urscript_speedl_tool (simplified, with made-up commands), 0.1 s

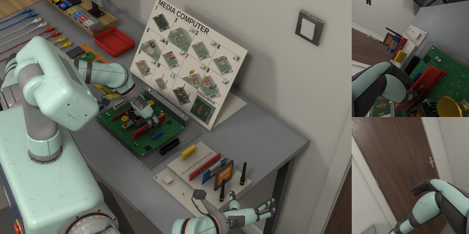R 194 1049 740, 34 34 87, 94 -11 -33, 81, tips 13 -10 103, 18 89 104, 3 90 105. L -78 1259 1181, 17 97 15, -76 2 65, 1, tips 8 -34 103, 17 -46 106, 2 -49 106. Base. Camera 1306, 1 72 69, 100 -1 0

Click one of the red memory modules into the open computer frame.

right: speedl(in_tool([0.000, 0.000, 0.000, 0.00, 0.00, 0.00]), a=5)
right: rq_move(0)
right: set_thumb([0.000, 0.000, 0.000])
right: set_index([0.000, 0.000, 0.000])
right: set_middle([0.000, 0.000, 0.000])
left: speedl(in_tool([0.000, 0.000, 0.000, 0.00, 0.00, 0.00]), a=5)
left: rq_move(249)
left: set_thumb([0.009, 0.015, 0.002])
left: set_index([-0.006, -0.015, 0.002])
left: set_middle([0.005, -0.012, 0.002])
set_base([0.000, 0.000, 0.00])
